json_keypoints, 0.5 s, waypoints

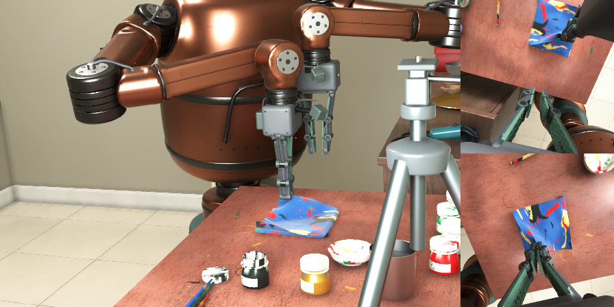R 510 -129 61, 0 0 -100, 72 -70 0, 2. L 423 7 117, 0 1 -100, -70 -72 0, 18. Camera 1716 -796 511, -88 40 -26, 43 90 -7
{"right": {"points": [509.7, -129.5, 180.7, 501.9, -121.8, 60.7, 517.6, -137.0, 60.7]}, "left": {"points": [423.3, 5.5, 236.9, 409.7, -6.7, 116.8, 435.9, 20.2, 117.0]}}

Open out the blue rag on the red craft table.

{"right": {"points": [633.8, -139.9, 193.1, 626.7, -132.8, 73.1, 641.1, -146.7, 73.1]}, "left": {"points": [481.4, -107.2, 177.1, 468.5, -120.0, 57.1, 494.7, -93.1, 57.2]}}
